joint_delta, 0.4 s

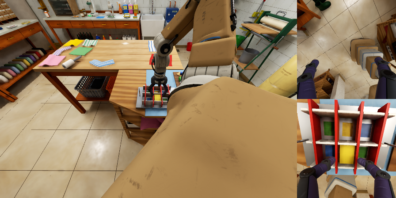R joints -21 124 -19 128 -39 3 -79, 223 -482 87, -1 0 -100, -87 -49 1, 51, tips 0 -34 146, 0 33 147. L joints -18 146 36 110 -69 49 -122, 331 335 340, 0 0 -100, 0 -100 0, 126, tips 0 75 146, 0 -74 147. Torso joints 580. Base. Head -60 50. Camera 55 -68 565, 32 -55 -77, -87 -50 0

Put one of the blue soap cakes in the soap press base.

R713565292502511592513501i500501500 L501500500500500501500500
